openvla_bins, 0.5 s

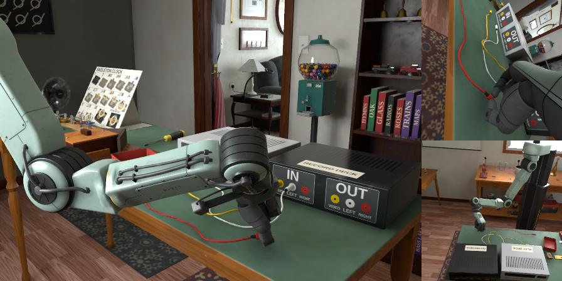R 111 196 759, 38 88 30, -7 -29 95, 0, tips 23 48 128, 24 74 131, 8 54 76, -13 51 68. Base. Camera 405, -1 -97 -26

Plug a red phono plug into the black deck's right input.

131 141 128 127 126 128 0 128 128 128 128 128 128 128 128 128 128 128 128 128 128 128
